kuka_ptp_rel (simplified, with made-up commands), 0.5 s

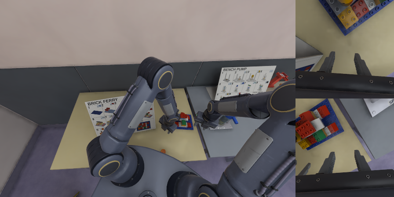R joints -19 39 -20 114 -15 31 21, 420 -182 152, 0 0 -100, -10 -100 0, 46. L joints -34 62 -8 112 -33 20 37, 364 11 63, 0 1 -100, -42 -91 -1, 46. Torso joints 582. Base. Camera 45 25 827, 55 21 -81, 35 -94 0

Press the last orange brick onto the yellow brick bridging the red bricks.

R: PTP_REL {A1 0.37, A2 0.54, A3 0.24, A4 -0.82, A5 0.19, A6 0.41, A7 -0.25}
L: PTP_REL {A1 0.65, A2 0.25, A3 0.33, A4 -0.68, A5 0.04, A6 0.51, A7 -0.50}
SET_base({forward -117.1, left -20.8, turn_left -0.20})
